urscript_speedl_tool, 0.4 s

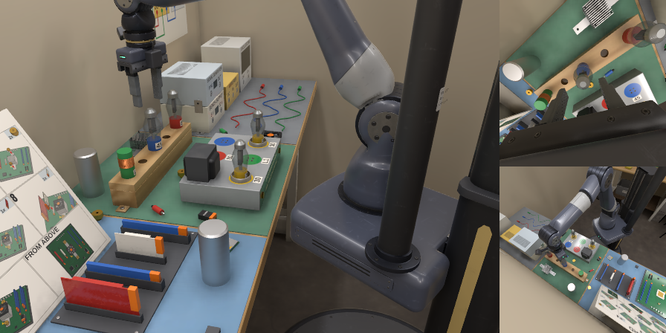R -244 325 943, -1 100 0, 54 0 84, 56. Base. Camera 517, -1 48 88, 100 2 0

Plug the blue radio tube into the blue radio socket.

speedl(in_tool([-0.003, 0.001, 0.032, 0.00, 0.00, 0.02]), a=5)
rq_move(126)
set_base([0.000, 0.000, 0.000])
